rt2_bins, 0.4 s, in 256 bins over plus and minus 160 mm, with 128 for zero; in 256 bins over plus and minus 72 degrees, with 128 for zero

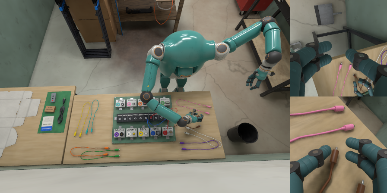R 469 96 869, -32 75 -58, 65 62 44, 21, tips 0 -20 146, 12 19 147, -12 18 146. L 319 431 1064, 33 -1 -94, 93 -16 33, 21, tips 0 19 146, 12 -18 147, -12 -18 147. Base. Camera 730 -334 1951, -38 1 -93, 4 100 -1

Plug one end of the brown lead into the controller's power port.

0 131 128 107 128 128 128 212 128 128 128 128 128 128 128 128 128 128 128 128 128 128 128 213 128 128 128 128 128 128 128 128 128 128 128 128
